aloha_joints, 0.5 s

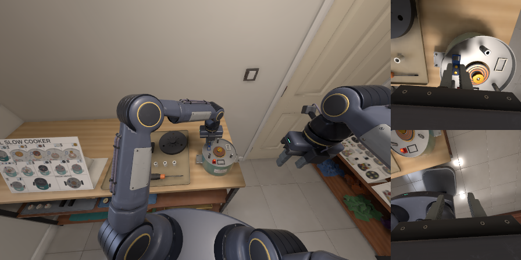R joints -6 -15 5 106 -18 92 11, 282 -264 1222, 0 0 -100, 0 -100 0, 48. L joints -25 49 7 81 -25 64 52, 490 -21 1013, 0 0 -100, 13 -99 0, 13. Torso joints 580. Base. Camera 51 8 1593, 67 8 -74, 11 -99 0
[-0.442, 0.855, 0.125, 1.412, -0.443, 1.112, 0.908, 0.12, -0.103, -0.258, 0.092, 1.857, -0.319, 1.608, 0.190, 0.43, 0.580, 0.000, 0.000, 0.000]

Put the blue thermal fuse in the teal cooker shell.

[-0.438, 0.892, 0.105, 1.443, -0.460, 1.036, 0.930, 0.00, -0.103, -0.258, 0.092, 1.857, -0.319, 1.608, 0.190, 0.43, 0.580, 0.000, 0.000, 0.000]
